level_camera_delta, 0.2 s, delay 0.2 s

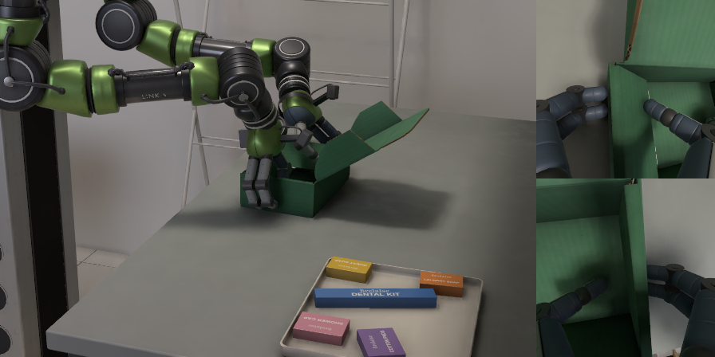R 18 549 1358, 13 98 -17, -39 -11 -91, 40, tips 0 -29 130, 12 28 131, -12 28 131. L 122 528 1509, 47 76 -45, -50 -19 -85, 40, tips 0 29 130, 12 -28 130, -12 -27 130. Base. Camera 558, 1 35 94, 100 -2 0

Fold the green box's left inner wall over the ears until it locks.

R498509499498500502511t500489504i500501500m500499500 L502505504503497497495t500500501i500505500m500505500 B500500500
